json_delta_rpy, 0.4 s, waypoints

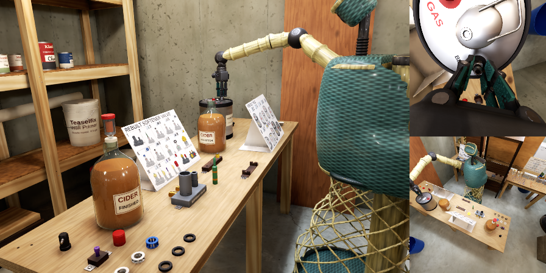R 947 -240 277, 0 0 -100, 93 -37 0, 24. Base. Camera -308 1374 564, 64 -72 -27, -76 -65 -4

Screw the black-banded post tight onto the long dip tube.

{"arm": {"position": {"x": 0.6, "y": 0.7, "z": -0.2}, "rotation": {"roll": -0.1, "pitch": 0.1, "yaw": 48.7}}}
